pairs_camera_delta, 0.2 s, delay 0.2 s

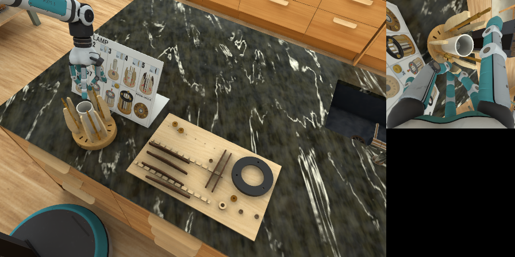R -399 -159 969, -10 87 48, -99 -12 0, 5, tips 0 -9 147, 97 -32 142, 6 8 147, -7 9 147, -94 -30 143. Base. Camera 954, 7 -55 -83

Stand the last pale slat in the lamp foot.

position x=-1 y=+5 z=-2 grip=-5 thumb thumb_x=+0 thumb_y=+6 thumb_z=-3 index index_x=+4 index_y=-1 index_z=-4 middle middle_x=-4 middle_y=-4 middle_z=-3 ring ring_x=+4 ring_y=-5 ring_z=-4 little little_x=+0 little_y=+0 little_z=+0 | base forward=+0 left=+0 turn_left=+0.0
